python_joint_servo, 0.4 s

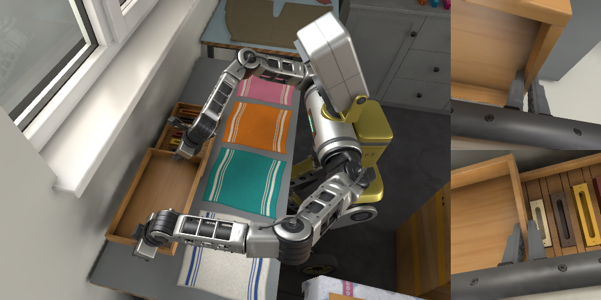R joints 110 -3 -109 70 -96 75 87, 569 41 90, 52 -12 -85, -22 -98 0, 8. L joints 116 47 -126 66 -67 51 -1, 642 361 90, 52 -11 -85, 22 98 0, 8. Torso joints 239. Base. Camera 393 681 931, 0 -62 -78, -100 0 0
right.servo_j([1.928, -0.047, -1.905, 1.216, -1.680, 1.315, 1.512])
right.gripper.move(0.008)
left.servo_j([2.019, 0.814, -2.195, 1.147, -1.170, 0.889, -0.013])
left.gripper.move(0.008)
torso.move(0.239)
base.move(0.000, 0.000, 0.000)

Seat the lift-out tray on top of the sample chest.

right.servo_j([1.993, 0.169, -1.951, 1.487, -1.698, 1.280, 1.564])
right.gripper.move(0.000)
left.servo_j([2.029, 0.795, -2.138, 1.342, -1.350, 0.887, 0.262])
left.gripper.move(0.000)
torso.move(0.240)
